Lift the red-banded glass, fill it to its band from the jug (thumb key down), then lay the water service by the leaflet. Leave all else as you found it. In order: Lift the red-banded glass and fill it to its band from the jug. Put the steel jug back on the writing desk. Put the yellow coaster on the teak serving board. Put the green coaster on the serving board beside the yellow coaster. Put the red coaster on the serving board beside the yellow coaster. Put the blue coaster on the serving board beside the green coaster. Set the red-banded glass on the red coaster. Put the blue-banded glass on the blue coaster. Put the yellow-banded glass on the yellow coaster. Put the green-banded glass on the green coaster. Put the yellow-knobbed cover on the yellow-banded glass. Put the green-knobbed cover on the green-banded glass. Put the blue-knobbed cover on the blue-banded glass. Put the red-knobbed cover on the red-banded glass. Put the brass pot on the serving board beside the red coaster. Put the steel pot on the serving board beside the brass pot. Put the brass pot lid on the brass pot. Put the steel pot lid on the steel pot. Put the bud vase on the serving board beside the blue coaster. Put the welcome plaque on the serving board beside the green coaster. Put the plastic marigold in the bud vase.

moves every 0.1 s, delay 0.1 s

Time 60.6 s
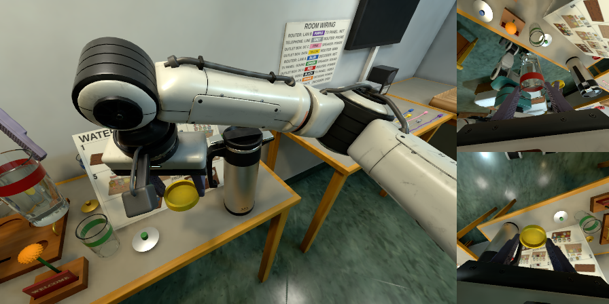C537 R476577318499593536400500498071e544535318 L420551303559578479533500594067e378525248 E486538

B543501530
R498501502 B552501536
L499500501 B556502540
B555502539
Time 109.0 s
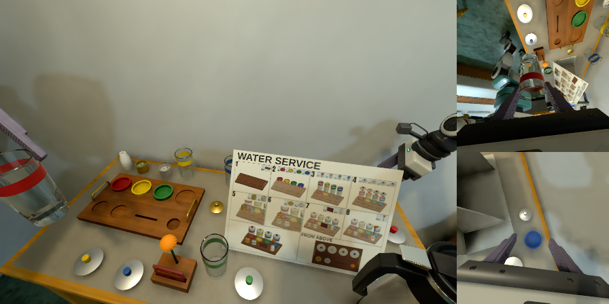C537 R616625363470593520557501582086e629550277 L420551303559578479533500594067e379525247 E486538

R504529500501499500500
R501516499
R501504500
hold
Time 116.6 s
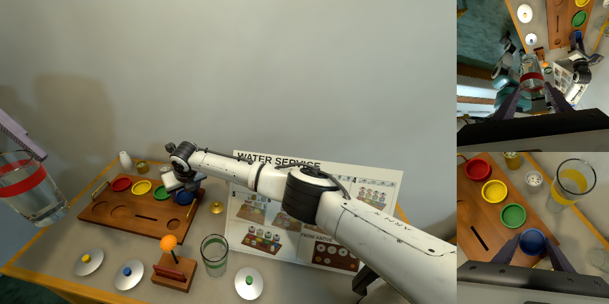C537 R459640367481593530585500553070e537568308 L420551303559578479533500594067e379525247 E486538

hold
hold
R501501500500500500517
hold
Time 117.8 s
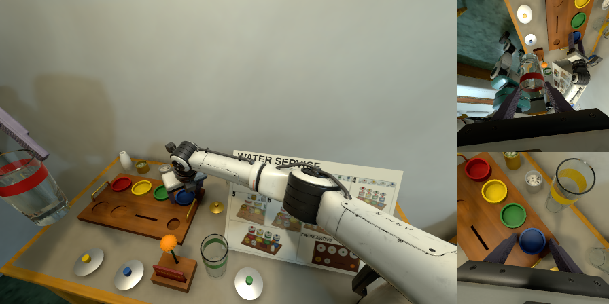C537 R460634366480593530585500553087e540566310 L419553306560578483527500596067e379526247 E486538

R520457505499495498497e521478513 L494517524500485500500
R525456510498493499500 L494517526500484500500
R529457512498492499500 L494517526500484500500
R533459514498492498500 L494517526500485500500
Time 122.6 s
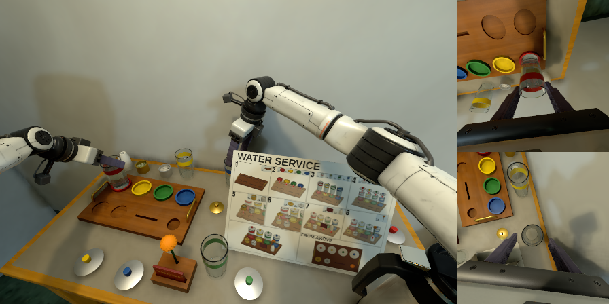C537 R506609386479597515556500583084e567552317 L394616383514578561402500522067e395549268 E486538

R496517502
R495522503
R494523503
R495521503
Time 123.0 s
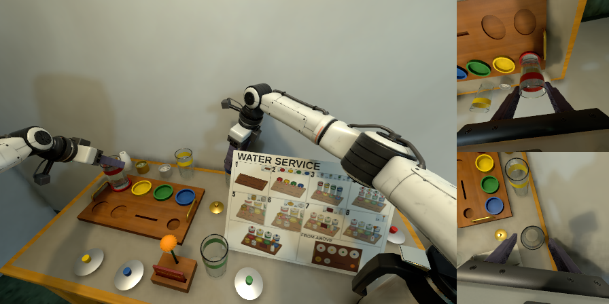C537 R504618387479597514556500583084e563555316 L394616382514578561402500522067e395549268 E486538

R496517503
R498510502
hold
hold
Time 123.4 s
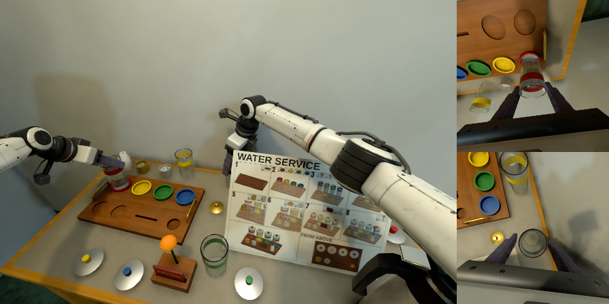C537 R503623388479597514556500583084e560557316 L394616382514578561402500522067e395549268 E486538

R501499500500500500460 L500501500500500500516
R501500500500500500460
R500500500500500500460
hold
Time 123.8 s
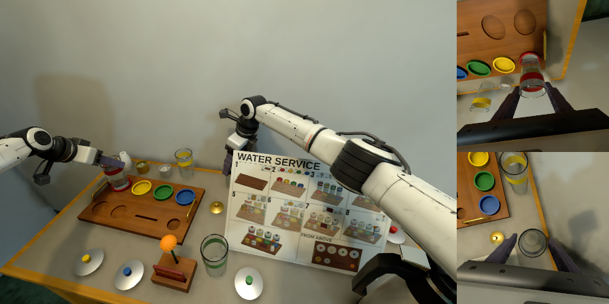C537 R503623388479597515556500583067e560557316 L394616383514578561402501522067e395549268 E486538

R500500500500500500460
R500500500500500500490
R500498500500500500490 L500498499
R501490503500500500490 L498489493e489487493
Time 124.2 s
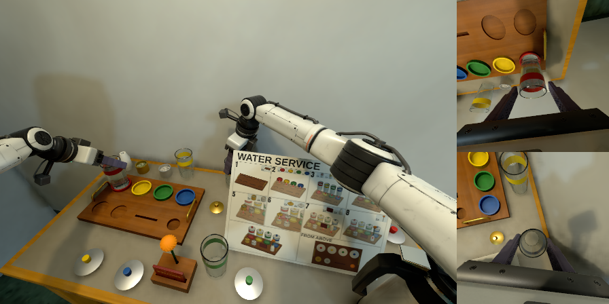C537 R503623387479597514556500583067e560557316 L395616382514578561402500522083e395549268 E486538

R499480505 L496479485e479479485
R486475499 L495472479e475478479
R473476491 L495471477e476482477
R463480484 L495475480e482486479
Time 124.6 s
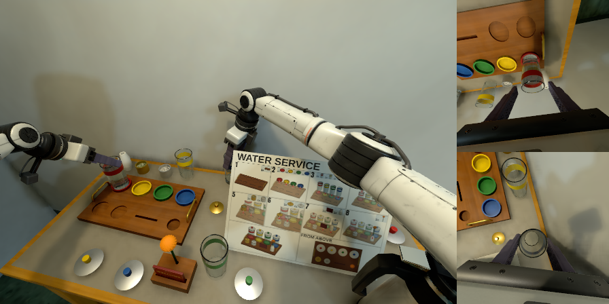C537 R499615387479597514556500583067e556553317 L393606376513578561402500521083e385540259 E486538

R460485480 L496480484e487489484
R458488478500500501500 L498489491
R458488478
R458488479
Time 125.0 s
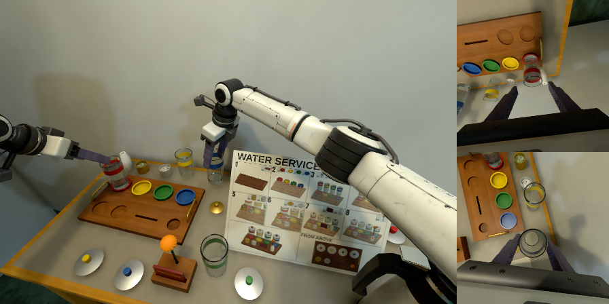C537 R479608377479597515556500583067e548551316 L391599370514578561402500521083e382537254 E486538

R458489479
R459497479e473495494
R464506481e476499493
R477515488e482504495
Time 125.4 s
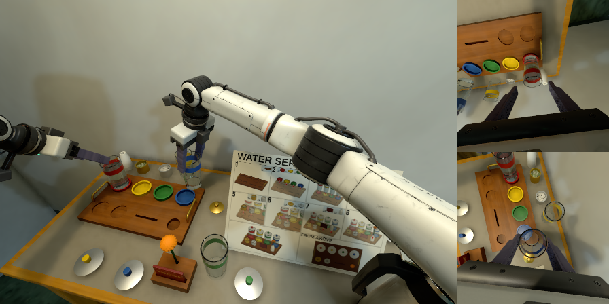C537 R463606369479597515556500583067e536549313 L392599370514578561402500522083e382537254 E486538

R490519495
R497513498 L501499500
hold
hold
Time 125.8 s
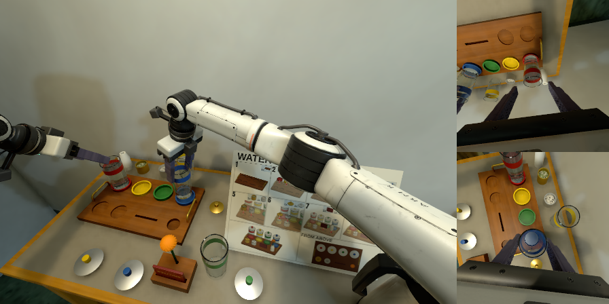C537 R459612366478597515556500583067e534551312 L392599370514578561402500522083e382537254 E486538

hold
R502504500
R502508500
R501510500
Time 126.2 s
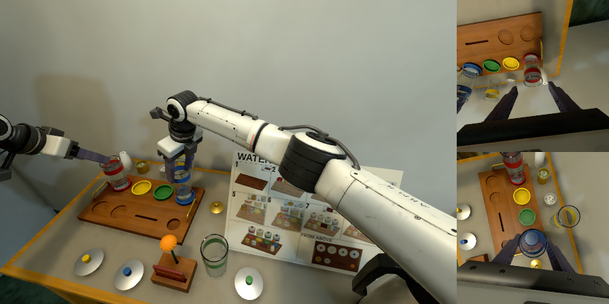C537 R459614366478597515556500583067e535552312 L392599370514578561402500522083e382537254 E486538

R500509500
R500509500
R500509500 L500500500
R500506499
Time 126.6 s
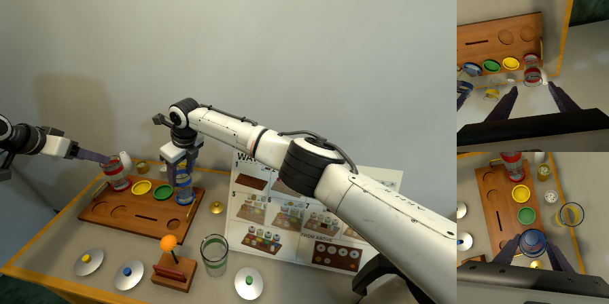C537 R459618366478597515556500583067e534554312 L392599370514578561402500522083e382537254 E486538

hold
hold
hold
R501501500499500500515
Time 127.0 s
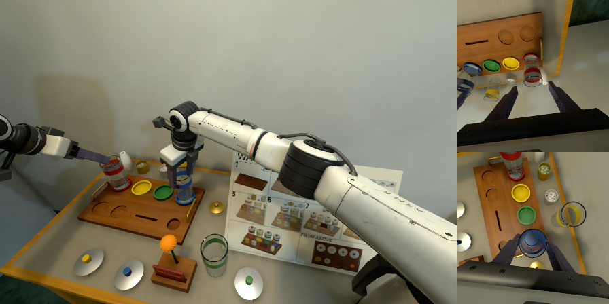C537 R459619366478596515556499583067e535555312 L392599370514578561402500522083e382537254 E486538

hold
hold
hold
R501492499 L502500501500502502500
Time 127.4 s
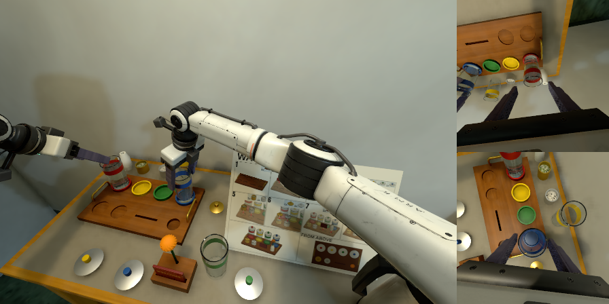C537 R460619366478597514556500583082e534555312 L392599370514578561402500522083e382537254 E486538

R504478497 L505501501501506505500
R508467494 L508501502502510508500
R512462490500501500500 L510501503503512511500
R517465483500502500500 L512501503504513512500
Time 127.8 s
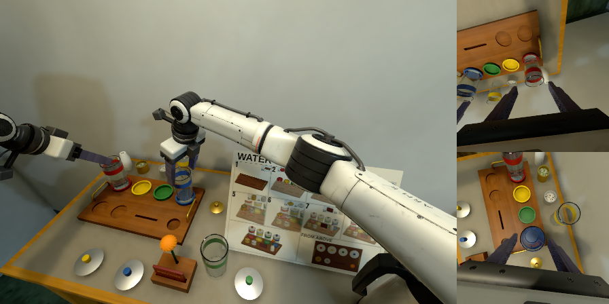C537 R462609364478596515556500583082e541551315 L394600371513578561406491532083e383537255 E486538

R525473472499502500500e540495508 L512501503504514512500
R531479464499503500500 L512502503503514512500
R534482461499503499500 L512502503503514512500
R534483461499503499500 L513502503503514511500
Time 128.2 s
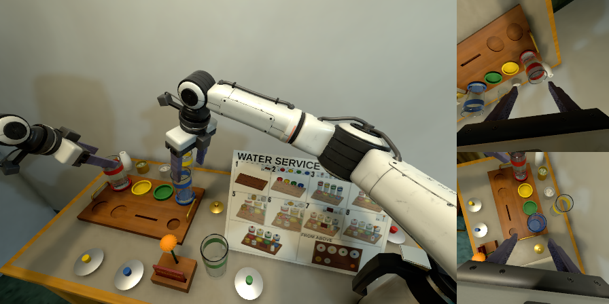C537 R476596350479596517560499580082e559550317 L400600373511577562420469552083e383537257 E486538

R533483461499504500500 L512502503503514511500e504496505
R533483461498504500500 L512502504503514512500e504497504
R534483461498503499500 L512501504503513512500e504498504
R535483463499503499500e530492495 L512502503503513512500
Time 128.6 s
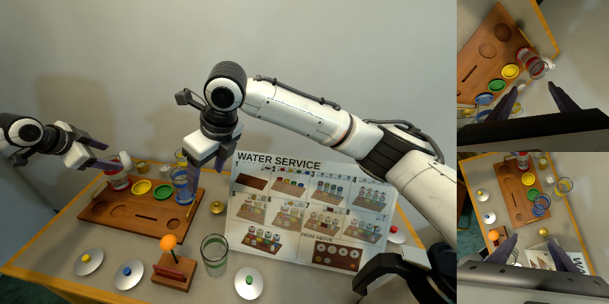C537 R491587333479596518564500577082e574550316 L406601374511577563440454566083e385536259 E486538

R538484465499504499500e536483493 L512501503504514512500
R542486469498504499500e538483490 L512502503504514511500
R546489474498504499500e542490485 L512502503503514511500
R549492480498504500500 L512502503503513512500
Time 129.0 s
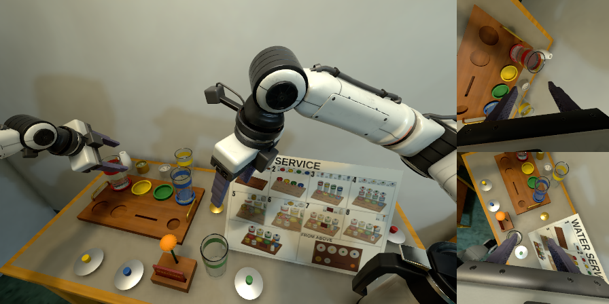C537 R509581320481596519569499573082e592544312 L411602376511575565465442573083e387536260 E486538

R551495486499503500500 L513501503503513512500
R547498492499503499500 L513502503503514512500
R537499497 L512502504503514512500
R523500499499501499500 L511503503503514511500
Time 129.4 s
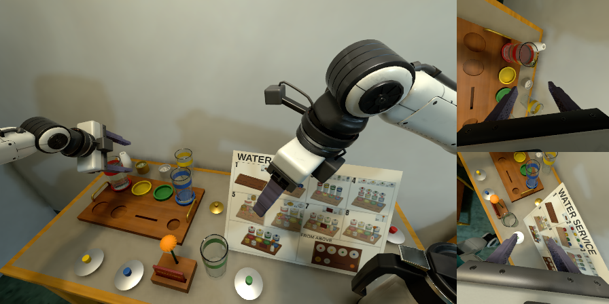C537 R529580316481596519572500570082e611544300 L417603377510574566493434575083e389536263 E486538

R510500500 L512502503503514511500
R502500500 L512501503503513512500
L512502503504513512500
L513502504504514512500
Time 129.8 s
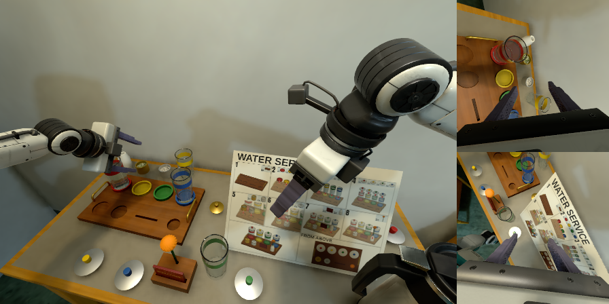C537 R532580316482597519572500570082e613544298 L422604379511573567521432570083e390536264 E486538

L513502503503514512500
L512501503503514512500
L512501503503514511500
L512502503503513511500e507496506
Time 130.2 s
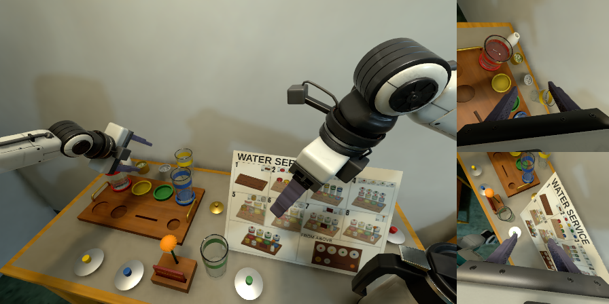C537 R532580316482597519572500570082e613544298 L427604380513572568547435560083e393536267 E486538

L513502504503513512500
L513501504503514512500
L512501503503514512500
L512502503504513511500
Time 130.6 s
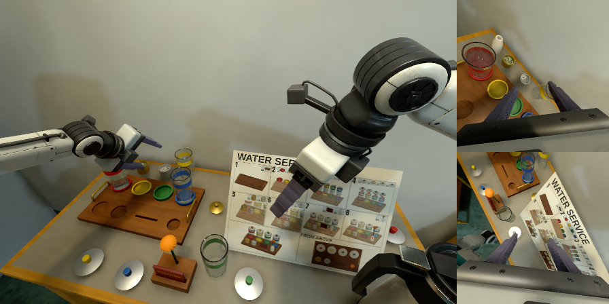C537 R532580316482597519572500570082e613544298 L433605382514572569570444544083e396535269 E486538

L512502503504513511500
L513502503503514512500
L512501503503514512500
L512502503503514512500
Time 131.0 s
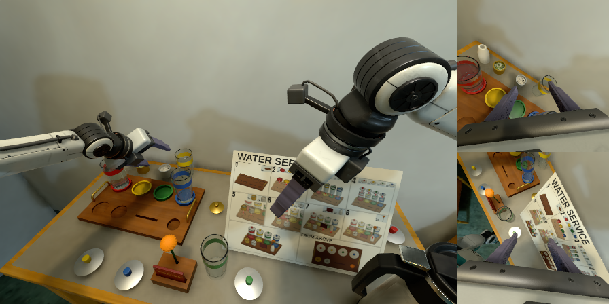C537 R532580316482597519572500570082e613544298 L438606383515571569585455528083e399535272 E486538

L513502503503514512500
L513502503503513512500e509496505
L512502503503513512500e510496506
L512501503504514511500
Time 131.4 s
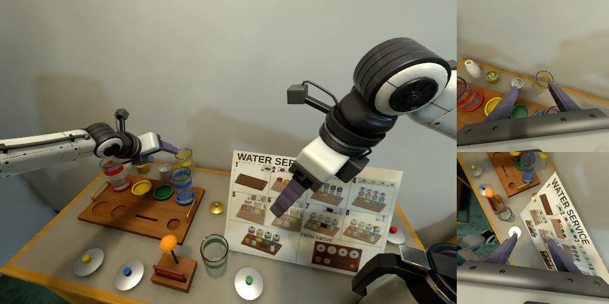C537 R532580316482597519572500570082e613544299 L444607385516571569596471507083e403535274 E486538

L512502503503514511500
L512502503503513512500
L513501503503513512500
L511501503503512510500
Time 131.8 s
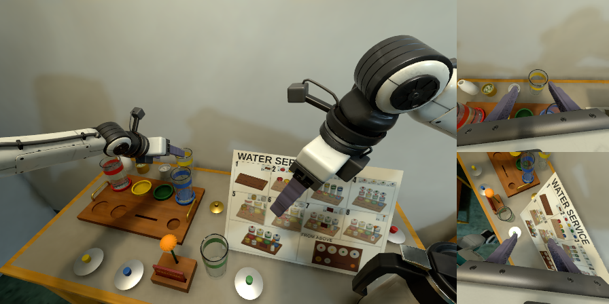C537 R532579316482597519572500570082e613543299 L449607386518571568598489485083e406535276 E486538

L509501502502510508500
L506501501502506505500
L502501500501502502500
L500500500
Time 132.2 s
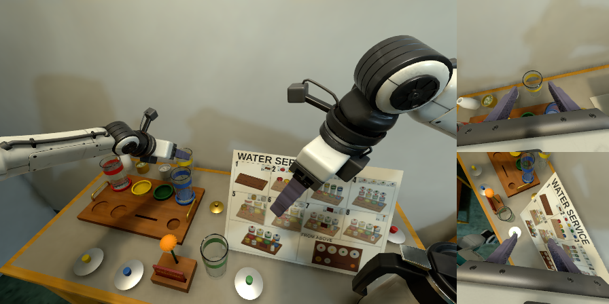C537 R532580316482597519572500570082e613543299 L452608387519571568596500473083e408535277 E486538

hold
hold
Re503494498 L500500500
Re505485496
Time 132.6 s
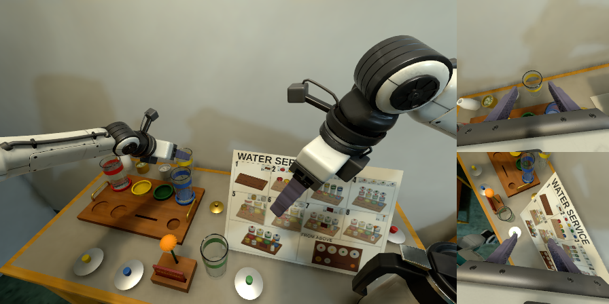C537 R532580316482597519572500570082e613542298 L452608387519571568596500473083e408535277 E486538

Re507480494 Le500500500
Re506479493
Re506480493 Le501497500
Re505481493
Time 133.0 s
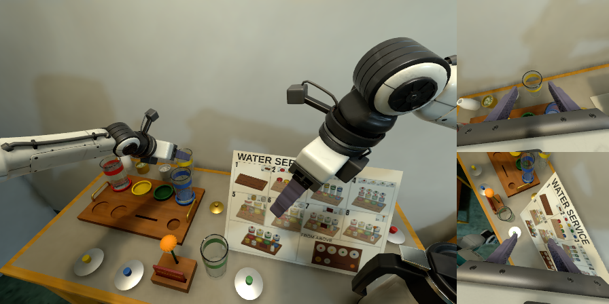C537 R532580316482597519572499569082e616534296 L452608387519571568596500473083e408535277 E486538

Re503482494
Re503484494
Re503482493
Re502482493
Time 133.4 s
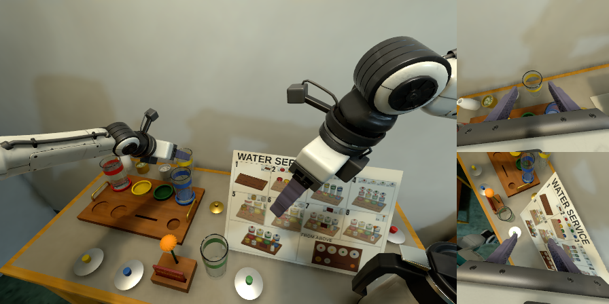C537 R532580316482597519572499570082e617526293 L452608387519571568596500473083e408535277 E486538

Re502482493
Re501480492
Re500480492
Re500485494
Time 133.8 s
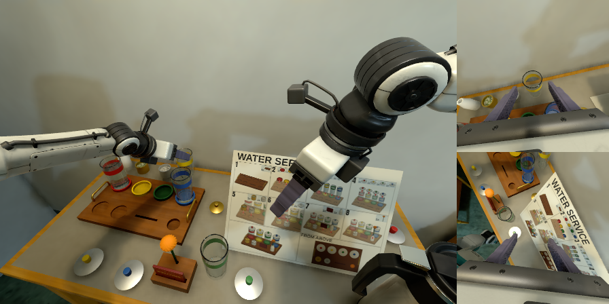C537 R532580316482597519572500570082e618517290 L452608387519571568596500473083e408535278 E486538

hold
hold
hold
hold
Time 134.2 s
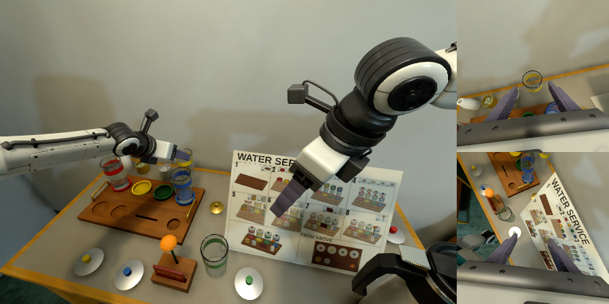C537 R532580316482597519572500570082e618516289 L452608387519571568596500473083e408535278 E486538

L502506506
L503512513
L505515516
L505515517
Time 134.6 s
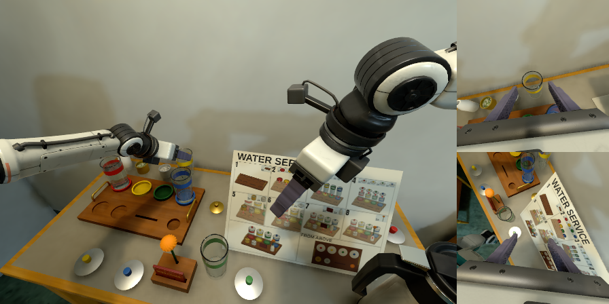C537 R532580316482597519572500570082e617516289 L453611391519571568596500473083e413540280 E486538

L505517516
L504517516
L504514515
L503512513
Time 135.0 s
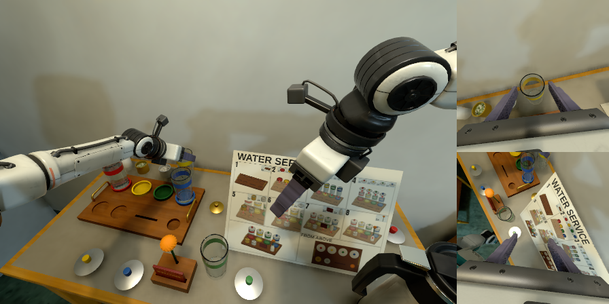C537 R532580316482597519572500570082e617516289 L455619398519571568596500472083e423550283 E486538

L502507507
hold
L500499501
L500500501500500500460
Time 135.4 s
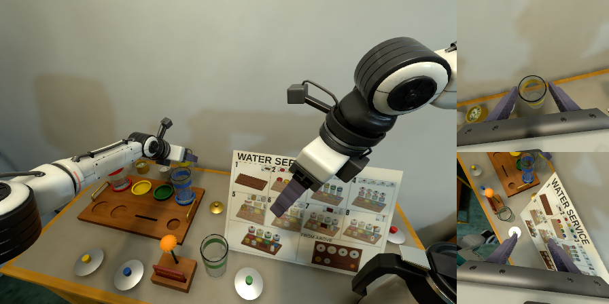C537 R532580316482597519572500570082e617516289 L456621400519571568596500472083e427553284 E486538

L500500500500500500460
L500500500500500500460
hold
L501500500500500500460
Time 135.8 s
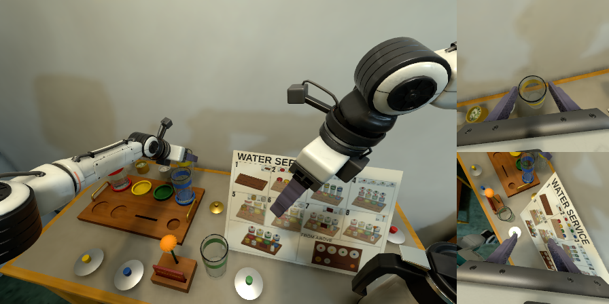C537 R532580316482597519572500570082e618516289 L456621400519571568596500472067e428553284 E486538

L500500500500500500490
R499501500 L500498500500500499490
R492507498500496502500 L499487499500499499490
R484514496501491503500 L497473499500498500500
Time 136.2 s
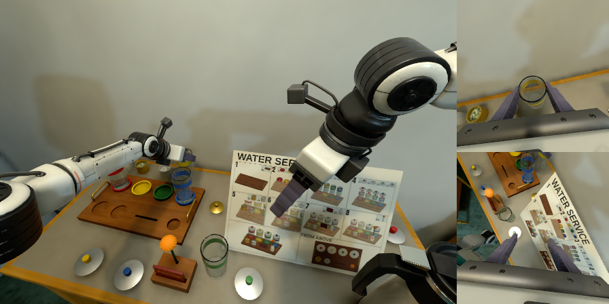C537 R531580316482596519571500570082e617516289 L456621400519571568596500473067e426552283 E486538

R478519494503488505500 L489462495500494500500e479463498
R472523492503485506500e494504509 L480460490500489500500
R470525491503484506500e491504512 L472466486500485500500
R470525492504484506500 L471476485500484500500
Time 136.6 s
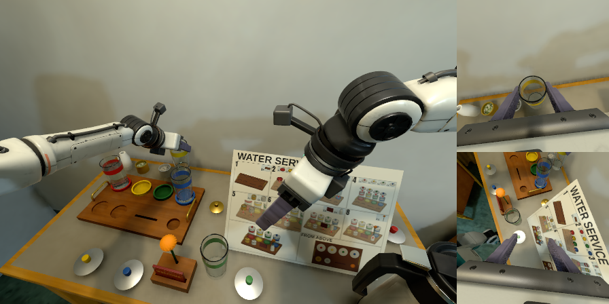C537 R520589313471594517556502583082e613518294 L450605397510570570599500485067e417533282 E486538

R470525492504484507500 L470491485499483500500
R470525492503484507500 L470502485499483500500
R471524492503485506500 L470509484500483500500e488500495
R472523493503485506500 L470510484500482500500e487507495
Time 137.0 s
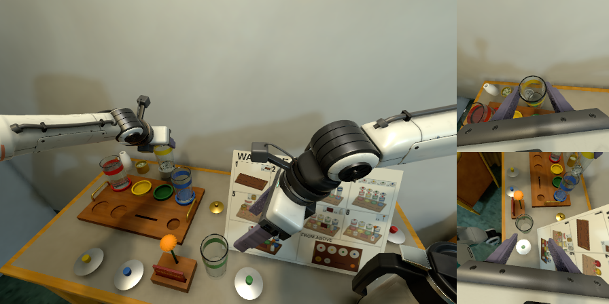C537 R507601309459590513534502594082e607523301 L437602390492571570599501511067e412528279 E486538

R477519494503488505500 L471512484500483499500e491506497
R484514496502492504500 L471511484500483500500e495502498
R492507497501495503500 L471511483500483500500e496501498
L472510484500484500500
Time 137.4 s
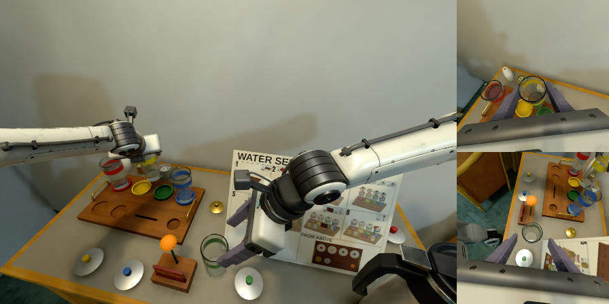C537 R498609306451587508517501599082e603527305 L422608382472571565592500540067e409529277 E486538

L477509487500487500500
L485506491500490500500
L492503495
hold
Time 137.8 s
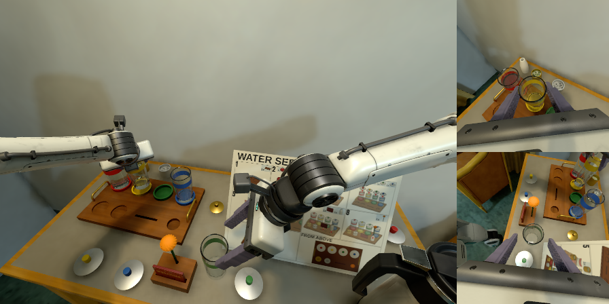C537 R498608306451587508517501599082e603527305 L415611378463571560585500553067e408531277 E486538

hold
hold
L500503500
L500507500
